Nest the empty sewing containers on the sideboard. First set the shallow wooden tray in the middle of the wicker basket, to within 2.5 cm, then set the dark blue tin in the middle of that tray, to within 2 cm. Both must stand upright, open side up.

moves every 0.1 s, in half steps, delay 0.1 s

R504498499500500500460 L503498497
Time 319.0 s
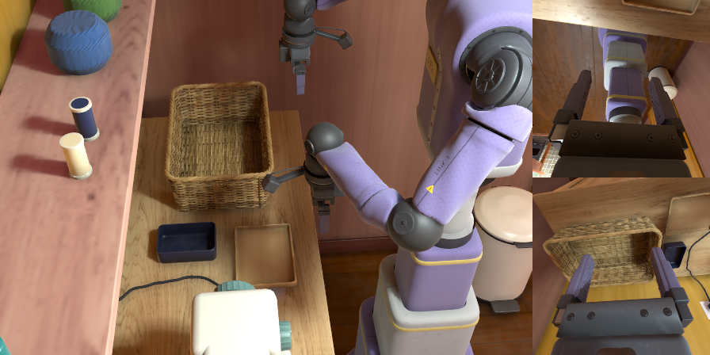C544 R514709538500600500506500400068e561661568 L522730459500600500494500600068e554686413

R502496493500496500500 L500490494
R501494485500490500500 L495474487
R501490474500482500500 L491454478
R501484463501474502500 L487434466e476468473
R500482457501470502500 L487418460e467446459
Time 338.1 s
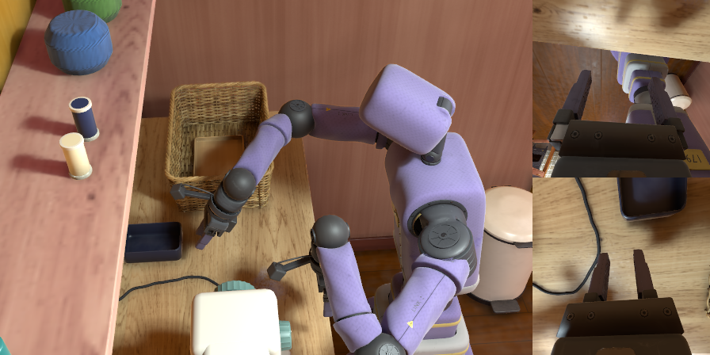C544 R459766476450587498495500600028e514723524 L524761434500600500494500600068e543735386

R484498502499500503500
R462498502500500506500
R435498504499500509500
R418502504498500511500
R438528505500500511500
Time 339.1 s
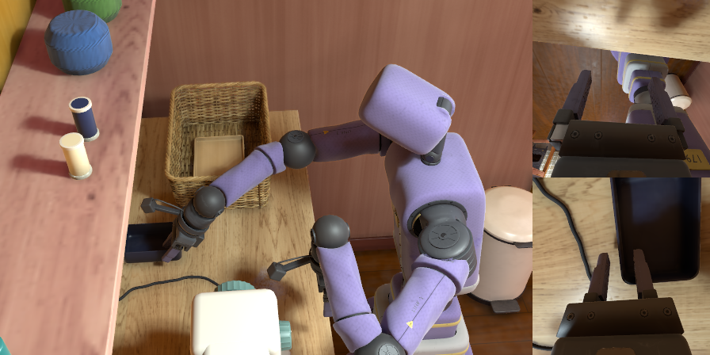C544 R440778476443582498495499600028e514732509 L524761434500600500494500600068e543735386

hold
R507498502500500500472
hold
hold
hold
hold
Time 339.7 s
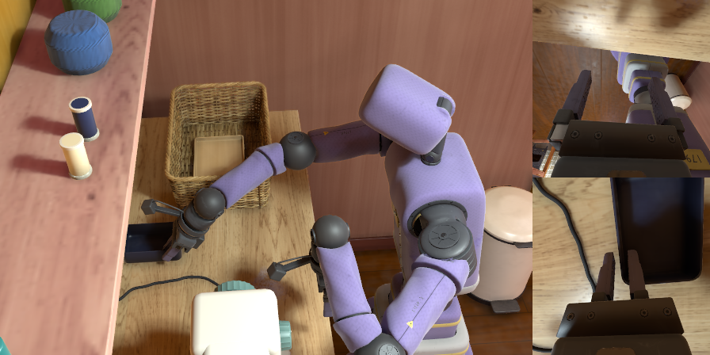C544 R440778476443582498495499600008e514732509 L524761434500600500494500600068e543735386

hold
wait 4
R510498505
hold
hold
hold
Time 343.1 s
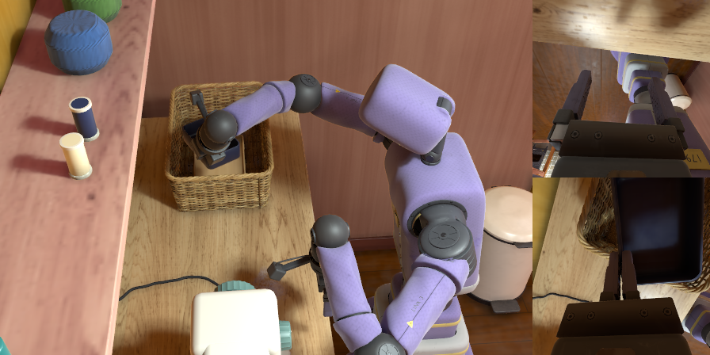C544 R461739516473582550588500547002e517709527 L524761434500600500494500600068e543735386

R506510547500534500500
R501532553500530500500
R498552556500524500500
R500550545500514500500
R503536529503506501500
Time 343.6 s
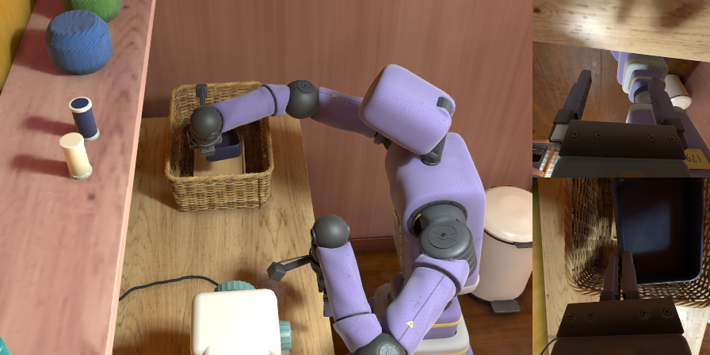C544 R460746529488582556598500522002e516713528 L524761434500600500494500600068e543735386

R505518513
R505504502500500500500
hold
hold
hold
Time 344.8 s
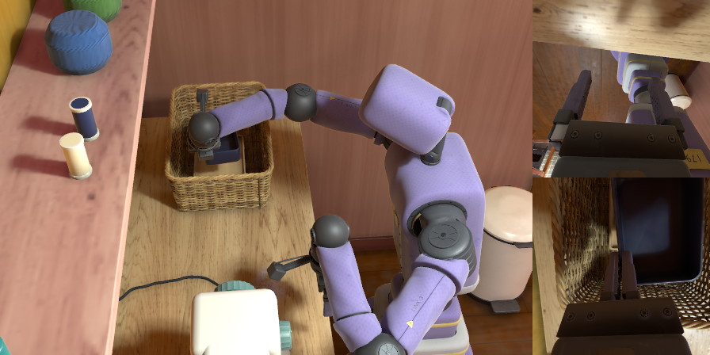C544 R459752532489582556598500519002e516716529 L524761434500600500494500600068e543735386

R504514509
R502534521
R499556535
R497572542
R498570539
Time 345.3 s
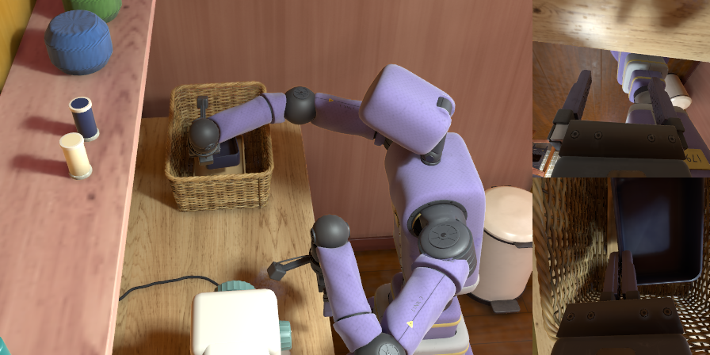C544 R458764539489582556598500519002e516722533 L524761434500600500494500600068e543735386

R500558532
R502542521e497520493
R502528512500500500520
R504512505
hold
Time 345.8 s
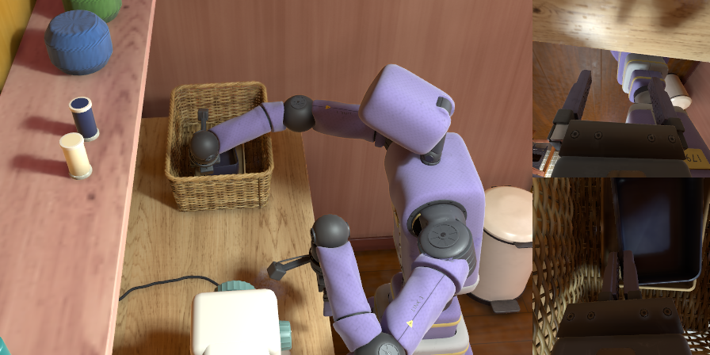C544 R457775544489582556598500519012e516727534 L524761434500600500494500600068e543735386

hold
hold
hold
R507482491
R510464481
R514442471
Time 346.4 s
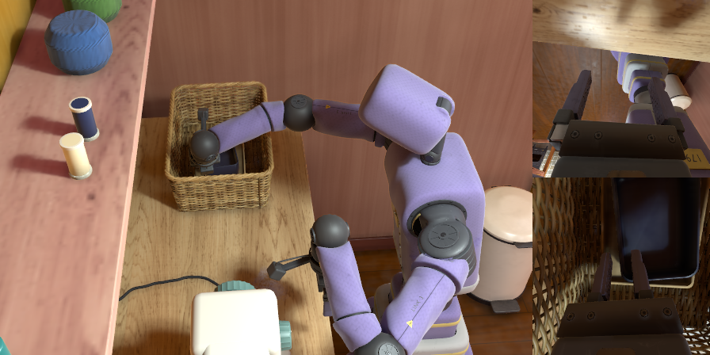C544 R457771542489582556598500519022e516725534 L524761434500600500494500600068e543735386

R522426463500500500540
R539418468500500500540
R551416478500500500540
R553416492500500500536e519446521
R549420505e524440518
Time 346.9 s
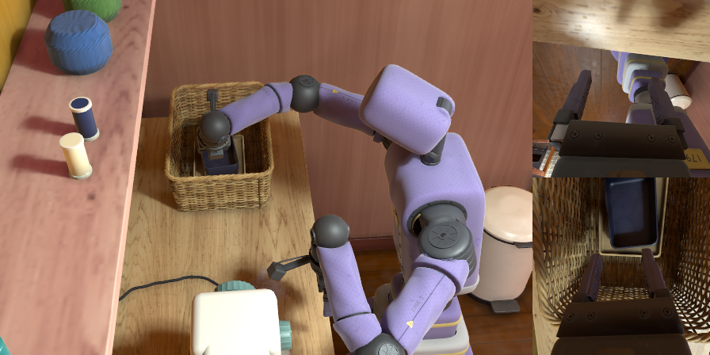C544 R467749535488582557598501520061e520713539 L524761434500600500494500600068e543735386

R539438513e522450513
R527460513e515466505
R514480509
hold
hold
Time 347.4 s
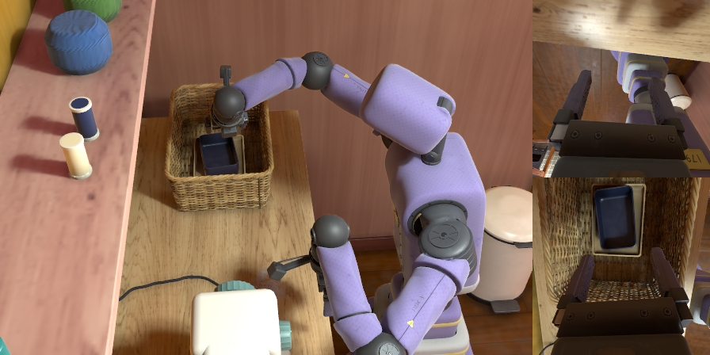C544 R473740537488582556598500520068e525705542 L524761434500600500494500600068e543735386

hold
R504498500
hold
hold
hold
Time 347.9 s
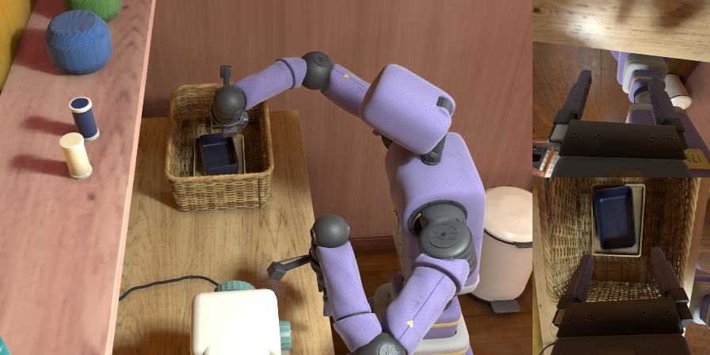C544 R473740537489582556598500520068e525705543 L524761434500600500494500600068e543735386

hold
hold
hold
hold
hold
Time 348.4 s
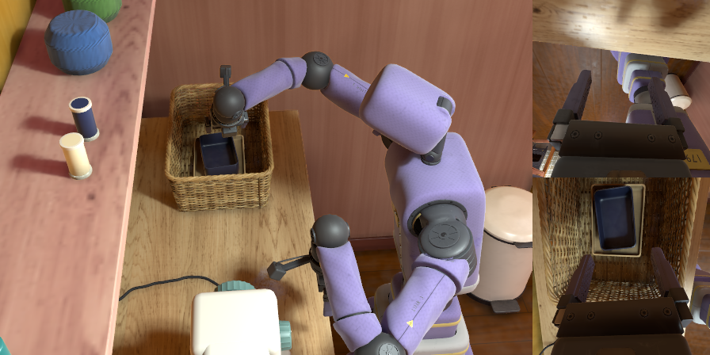C544 R473740537489582556598500519068e525705543 L524761434500600500494500600068e543735386

done
